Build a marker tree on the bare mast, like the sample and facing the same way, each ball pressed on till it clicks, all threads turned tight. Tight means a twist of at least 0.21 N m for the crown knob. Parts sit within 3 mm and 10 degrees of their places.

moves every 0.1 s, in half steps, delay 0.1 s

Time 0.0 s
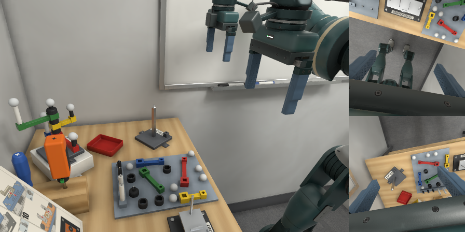C528 R535547437500600500528500404110e592494486 L547547356500600500472500596110e588500293

hold
B505501500
B518502500
B533503500
B542504500
B540504500
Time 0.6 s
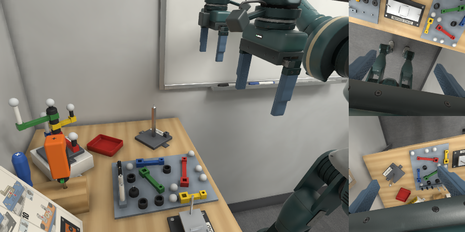C528 R524547433500600500528500404110e581494481 L536547351500600500472500596110e577500288

B527502500
hold
hold
hold
hold
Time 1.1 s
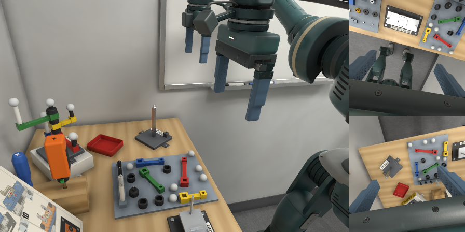C528 R518547430500600500528500404110e575494479 L530546349500600500472500596110e570500286

hold
hold
hold
hold
R499500501
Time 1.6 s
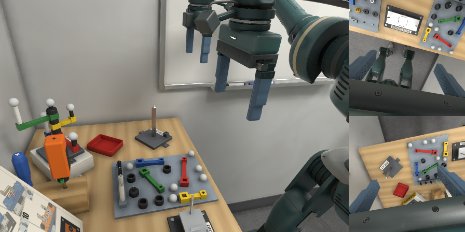C528 R517547430500600500528500404110e575494479 L530547349500600500472500596110e570500286

R500500506500502500500
R503500509499506501500
R503500511499508501500
R503500517499508501500e513502507
R504502521497510500500e517502509
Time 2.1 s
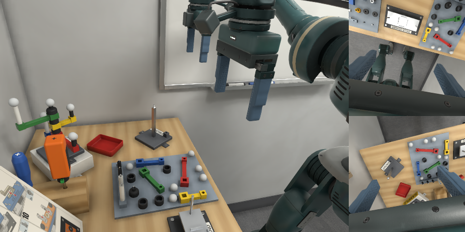C528 R518547433499600499523499403110e577495480 L529547349500600500472500596110e570500286

R505502523497512500500e520508512
R505502526497514500500e520512514
R507504527496516501500e521514516
R508506528496518501500e522516517
R508508528494518500500e522520517
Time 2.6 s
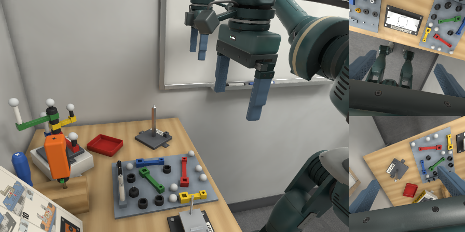C528 R519548440498600495509496401110e583498485 L529547349500600500472500596110e570500286

R508510528493520498500e524522519
R509514527493520498500
R512516524493520498500
R512520521492520497500e521534519
R511522517489518497500e518540519
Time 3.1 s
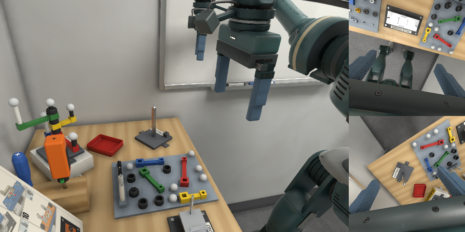C528 R522552447498599488490488401110e589506490 L529547349500600500472500596110e570500286

R508526511489516497500e514540517
R508526506490518496500e510540516
R508528500489516494500e505544514
R507528496489514494500e501548513
R504528490490512493500e496544510
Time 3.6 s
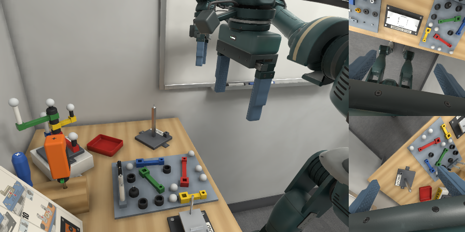C528 R525559448499598478476479405110e591515493 L529547349500600500472500596110e570500286

R503528483490510493500e490542507
R503528477490508493500e489542505
R500524475492506494500e482538501
R499522470494506494500e479538501
R499520467496504493500e473532498
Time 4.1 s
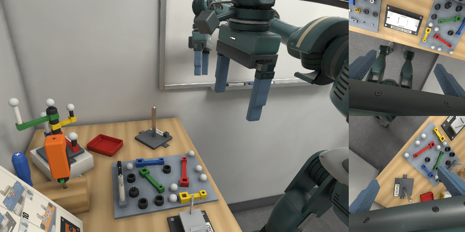C528 R525567442503595469466472410110e588529495 L529547349500600500472500596110e570500286

R499518465496502493500e472524497
R496516465499502496500e470518495
R496510465501502496500e468514492
R498506466501500496500e469510491
R498506469503500497500
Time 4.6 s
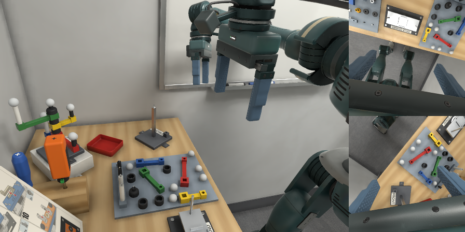C528 R524570432508595469463473411110e579534493 L529547349500600500472500596110e570501286

R496504470506500497500
R496500473507500499500e469498488
R496500479508500500500e472496488
R497500483511502500500e476482490 Le500498500
R497498486511502500500e479478490 Le501500501
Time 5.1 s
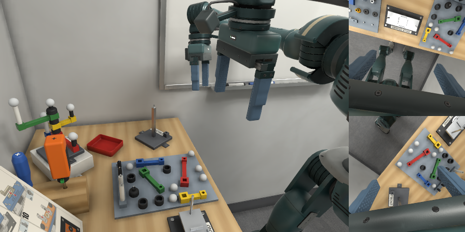C528 R524571426509596475463480409110e572534490 L529547349500600500472500596110e570500286

R496490487514504503500e480472488
R496490490517506503500e479468487
R494490494517506503500e485464490
R494492500513504504500e489474491
R496492504511504503500e492482494
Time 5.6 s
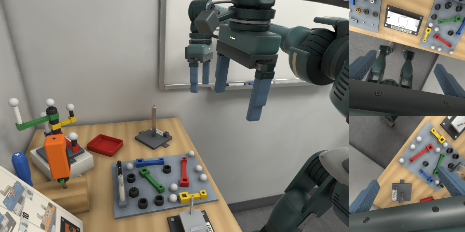C528 R522569424505599487460490409110e567527488 L529547349500600500472500596110e571500286

R497492506511506503500e494478494
R496492504510506504500e497478494
R497492506508504503500e499482496
R497494506508504503500e499482496
R497494506508504503500
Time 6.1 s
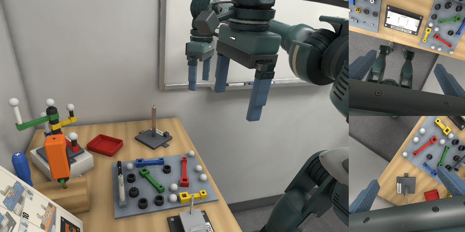C528 R521567425502600496456497410110e566521486 L529547349500600500472500596110e571500286

R500494506506504503500
R500496506504504501500e503490500
R499498504504504501500e501486499
R499498501e501488499
hold
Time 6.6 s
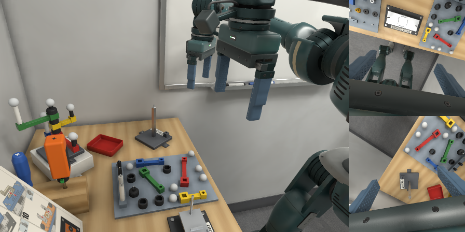C528 R521566426500600500453500412110e567518486 L529547349500600500472500596110e571500286

hold
hold
R499502501 L500502500
R499510501e500512500 L500510500e499514499
R500524500e500528500 L500524500e500528500
R500538500e500540500 L500538500e500540500
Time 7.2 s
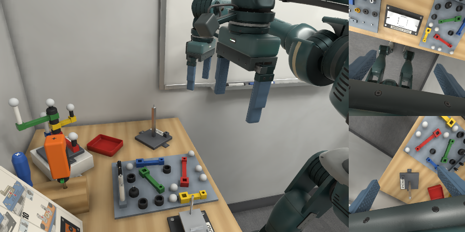C528 R521569427500600500453500412110e567521486 L530549349500600500472500596110e570503286

R500548500e501546501 L500550500e499546499
R500554500e501546501 L500554500e497548497
R500548500e500544500 L500548500e499544499
R500540500e500540500 L500540500e500540500
R500540500e500542500 L500540500e500540500
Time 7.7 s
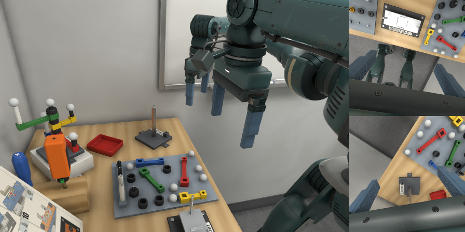C528 R521582427500600500453500412110e567533486 L529562349500600500472500596110e570515286

R500538500e500540500 L500538500e500540500
R500538500e500538500 L500538500e500538500
R500538500e500538500 L500538500e500538500
R500534500e500536500 L500534500e501536501
R500526500e501534499 L500526500e503532503
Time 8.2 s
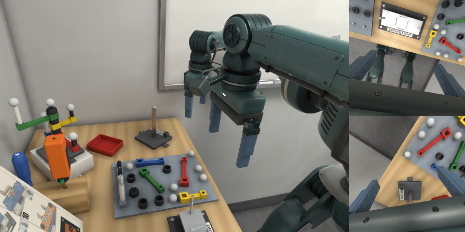C528 R521592427500600500453500412110e567544486 L529573349500600500472500596110e570526286

hold
hold
hold
hold
hold
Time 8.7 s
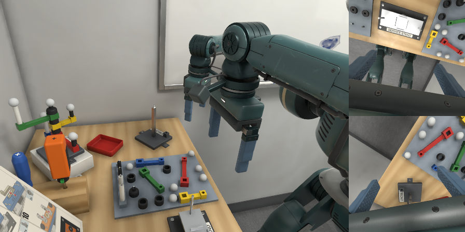C528 R521593427500600500453500412110e567546486 L529574349500600500472500596110e570528286

R500510500500500500460 L507502479
R500522500500502500460 L513502456
R501542501500508500460e499528504 L518500441
R500560503500518500460e498540507 L521500432
R501580507500536500460e501542507 L522500428
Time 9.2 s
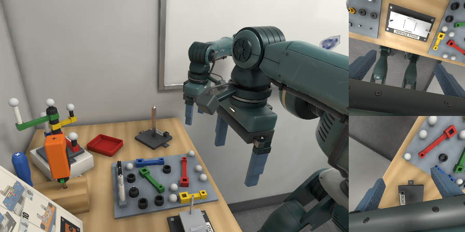C528 R521602427501600500447500415078e566551487 L533574337500600500472500596110e575529275

R501592507500550500460e503542509 L522500428
R501592504500552500466e501528504 L521500432
R500582500501544501500e494516500 L518500444
R497564494500530503500e490512496 L512500463
R497550491499520501500e489506494 L506500480
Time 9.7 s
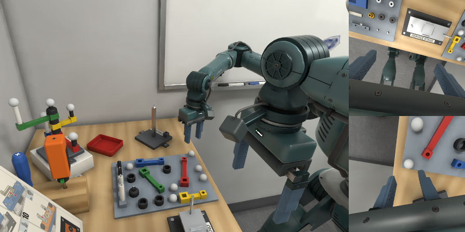C528 R521625427500600501418500443035e565558487 L538574321500600500472499596110e584530262

R497530491500510500500e486500491
R499516493500504500500e492502497
R499506496
hold
hold
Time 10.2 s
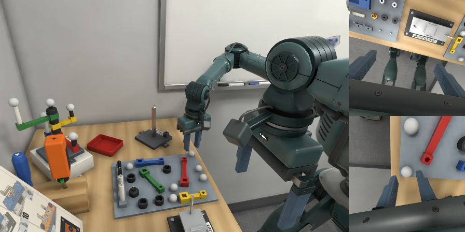C528 R521629426500600500415500448035e563558486 L538574320500600500472500596110e584530261

hold
R501510499
R501522499
R500532500
R500532500
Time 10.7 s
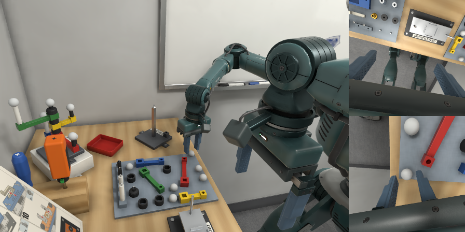C528 R521633426500600500415500447035e562559485 L538574320500600500472500596110e584530261

R500524500
R500514500
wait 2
R500500500
hold
R500500500500500500465
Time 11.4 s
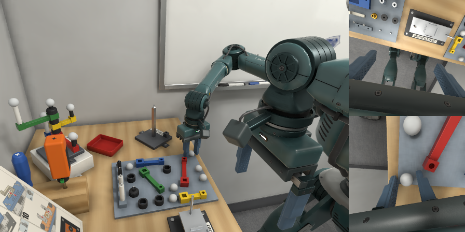C528 R521637426500600500415500447035e562559485 L538574320500600500472500596110e584530261

hold
hold
hold
R500498500
R500488500
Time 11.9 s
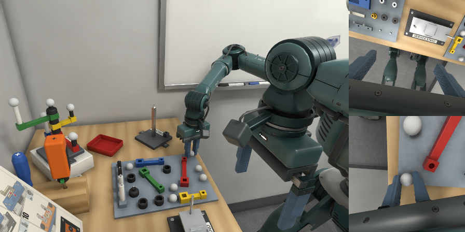C528 R521637426500600500415500447022e562559485 L538574320500600500472500596110e584530261

R494476500
R476464501500508500500
R452456502500518500500
R421452499500532500500
R397454494500546500500
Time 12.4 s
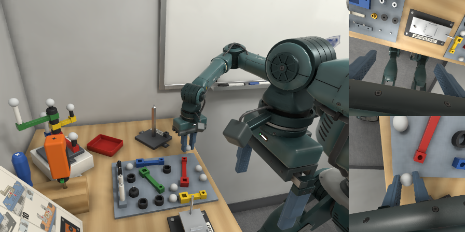C528 R513628426500600500410500456022e558556482 L538574320500600500472500596110e584530261

R386464486500556500500
R384472478500562500500
R384480470499564501500
R386488460499564501500
R397500452501558501500
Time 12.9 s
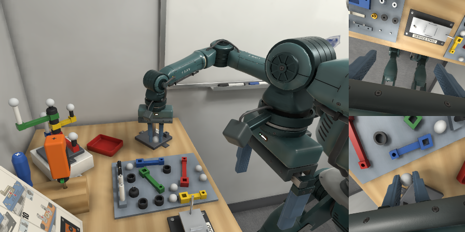C528 R482620421501600499401501510022e539552463 L538574320500600500472500596110e584530261

R412508443501550501500e444506399
R432514444500538503500e456510409
R450516451500526503500e471510425
R467514463500516503500e478512443
R481512474
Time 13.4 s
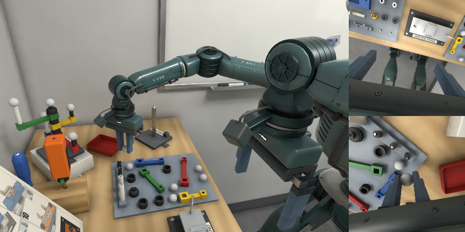C528 R463622407500600499411500546022e528555440 L538574320500600500472500596110e584530261

R492508486500502500500
hold
R499500499
hold
hold
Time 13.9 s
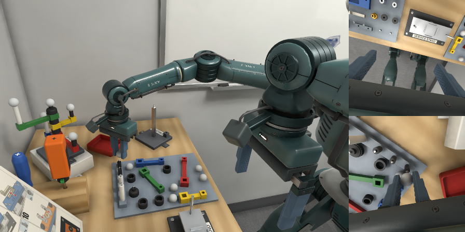C528 R461623404500600500412500547022e528556437 L538574320500600500472500596110e584530261

hold
R499504499
R496506496503500500500
R497508494
R499510496
R499510499
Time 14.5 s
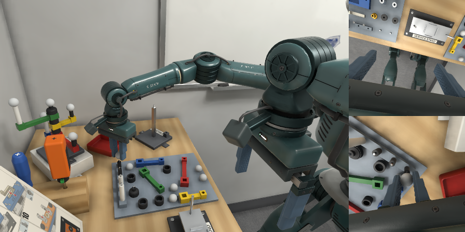C528 R460625403500600501412499547022e527557435 L538574320500600500472500596110e584530261

R499510501
R500512500
R500514500
R500516500
R500516500
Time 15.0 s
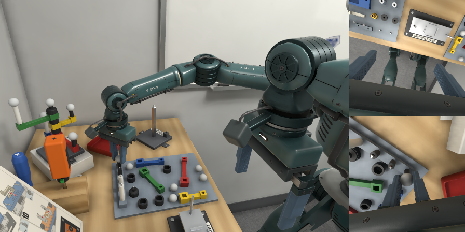C528 R460628403500600501412499547022e527558435 L538574320500600500472500596110e584530261

R500522500
R500526500
hold
R501524501
hold
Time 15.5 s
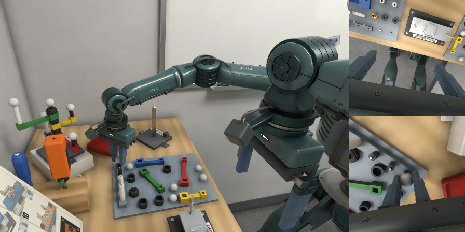C528 R460628403499600500412499547022e527559435 L538574320500600500472500596110e584530261

hold
R503508503
R503498503
R501486501
R503474503
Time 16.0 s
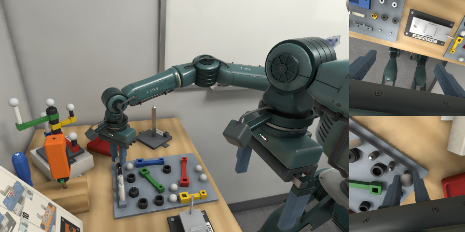C528 R460629403499600501412499547022e527559435 L538574320500600500472500596110e584530261

R513460513500506500500
R526454530500514500500
R547462557500532500500 L500500500
R567474580499554499500
R575486592499572499500
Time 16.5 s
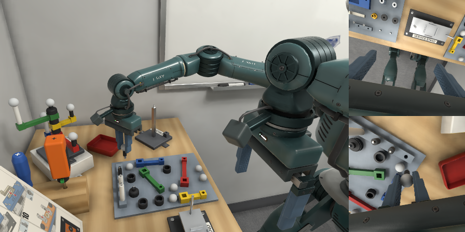C528 R468619412499600501422499562022e534551453 L538574320500600500472500596110e584530261

R576492593500582497500
R574496590500584497500e569498592
R574500593500586497500e574504585
R568504590500578497500e577514576
R562506587501568499500
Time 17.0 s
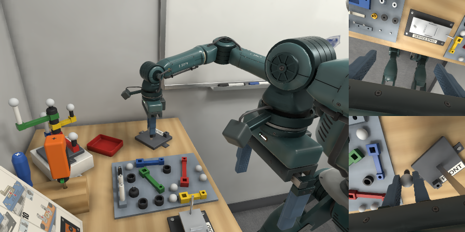C528 R488617437500600500486500599022e553552478 L538574320500600500472500596110e584530261

R548506576500552500500
R534508561500534500500
R516508543501520499500
R505506528501510499500
R498504516
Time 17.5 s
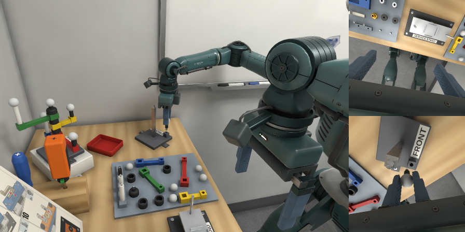C528 R498619453500600500522500597022e565557487 L538574320500600500472500596110e584530261

hold
hold
hold
R499514501
R499524501
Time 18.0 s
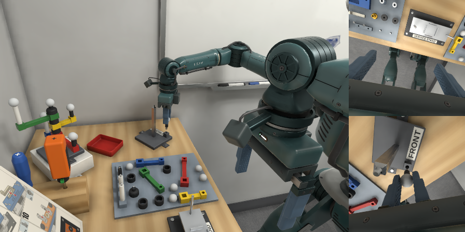C528 R497619455500600500523500597022e565557487 L538574320500600500472500596110e584530261

R499522501
R500516500
R500512500
R500510500
R500512500
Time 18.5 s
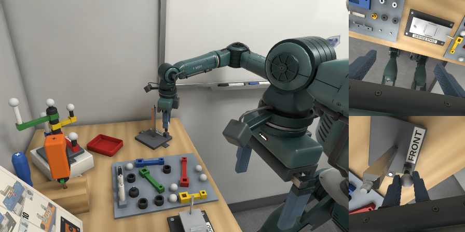C528 R497624455500600500523500597022e564558487 L538574320500600500472500596110e584530261

R500514500
R500510500
hold
hold
R500504500500500500516
hold
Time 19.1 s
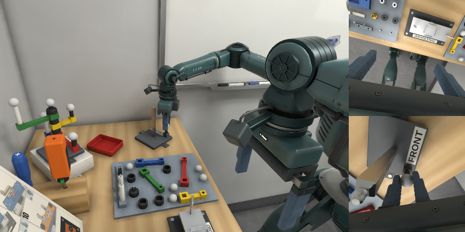C528 R497626455500600500523500597022e564558486 L538574320500600500472500596110e584530261

hold
hold
hold
hold
R500494500
R500484500
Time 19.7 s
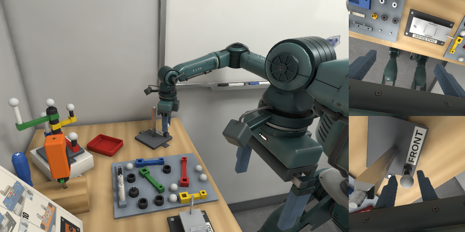C528 R497627455500600500523500597038e564558486 L538574320500600500472500596110e584530261

R500466497500502503500
R499448496501504504500
R499432484504506510500
R499418462505508517500
R501432435505510523500
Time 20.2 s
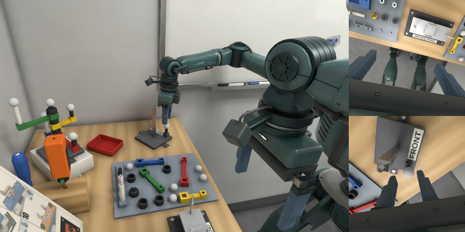C528 R497613452494600502526500597038e566557487 L538574320500600500472500596110e584530261

R501464412508512526500e482476487
R502500401509514527500
R502524401509516527500
R504544404509516527500
R503554408509514527500
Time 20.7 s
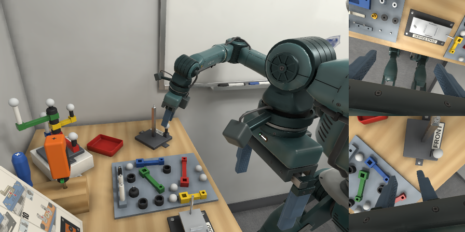C528 R497610428470595513538499592038e556551480 L538574320500600500472500596110e584530261

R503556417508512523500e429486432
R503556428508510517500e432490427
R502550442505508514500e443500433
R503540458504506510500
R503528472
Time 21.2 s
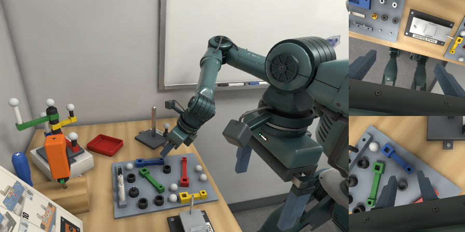C528 R498624408456587523547500588038e539549462 L538574320500600500472500596110e584530261

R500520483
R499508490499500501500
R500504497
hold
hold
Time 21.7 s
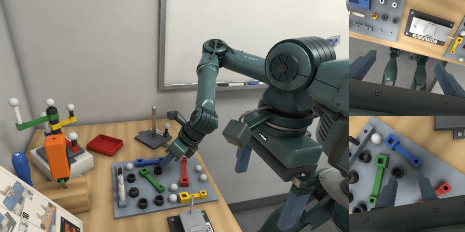C528 R498628405454586524547500588038e537551459 L538574320500600500472500596110e584530261

hold
R500488500
R499478499500498500500
R494472497501482501500
R487474496503466500500
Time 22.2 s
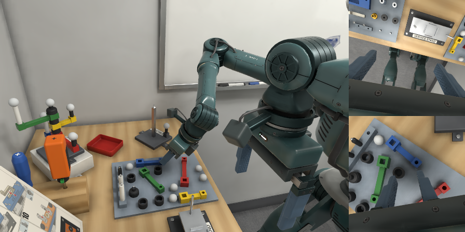C528 R498624404453586522543500591038e539549461 L538574320500600500472500596110e584530261

R479490493500452500500e522496529
R476512490500444500500
R479520490501450501500
R482520493501462501500e512526521
R486516497500478500500e507524513
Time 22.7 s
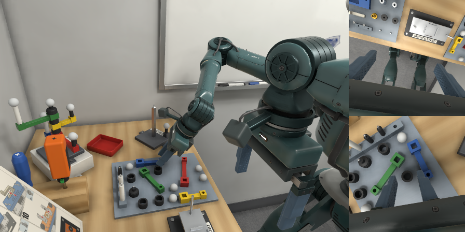C528 R492626402448585501500499600038e543552468 L538574320500600500472500596110e584530261

R490512498
R496506499
R499502499
hold
hold
R500512500
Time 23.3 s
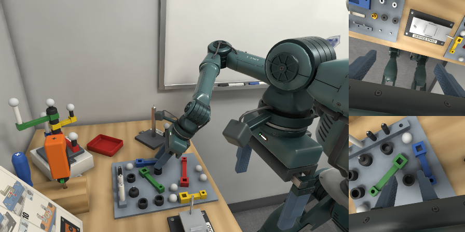C528 R491627402448585499497499600038e543553468 L538574320500600500472500596110e584530261

R500526500497500500500
R500534500
R499534501
R500526500
R500514500
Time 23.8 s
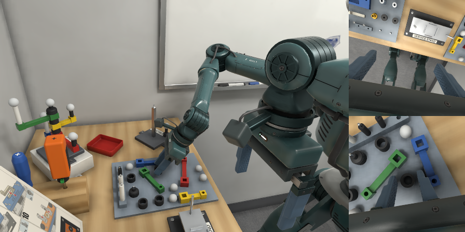C528 R491635402448585498497500600038e542557467 L538574320500600500472500596110e584530261

R500506500
hold
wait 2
R500500500500500500462
hold
hold
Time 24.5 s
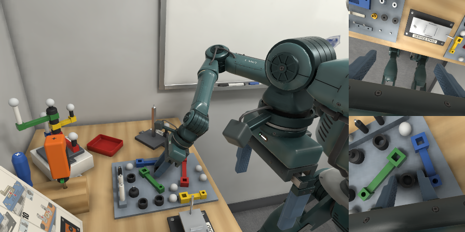C528 R491636402448585498497500600032e542557467 L538574320500600500472500596110e584530261

hold
hold
hold
R500494500
R500484500
R500468503500504500500
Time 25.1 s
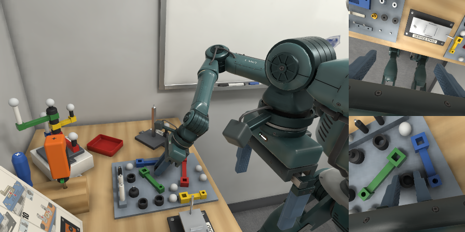C528 R491635402448585498497500600026e542557468 L538574320500600500472500596110e584530261

R500450506500512500500
R498430516500528500500e504468499
R497414534500548500500
R494412554501564499500
R490418568501574499500
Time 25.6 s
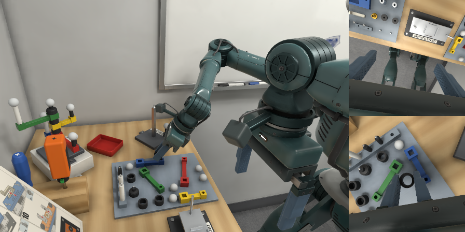C528 R490617407449585512524501597026e544549468 L538574320500600500472500596110e584530261

R490430576500578500500
R492442583500580500500e504478499
R492450589500580500500e503482497
R490456593501580499500e501484496
R489466595501576499500
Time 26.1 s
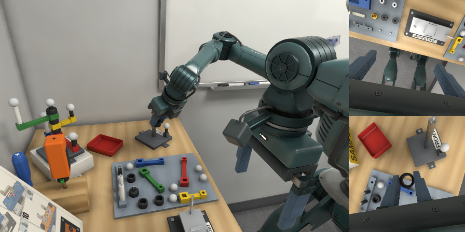C528 R488600429470586542583501556026e545544468 L538574320500600500472500596110e584530261

R489472592501568501500
R490482585501556501500
R492492572501540501500
R494500554501526499500
R494506534500512500500
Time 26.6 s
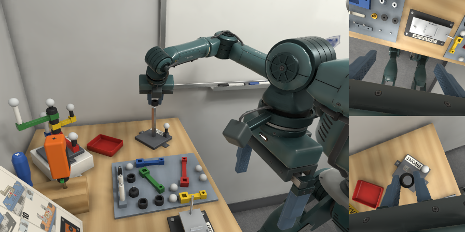C528 R485595451495585552600501507026e547545470 L538574320500600500472500596110e584530261

R495506518501504501500
R498504510501502501500
hold
hold
hold
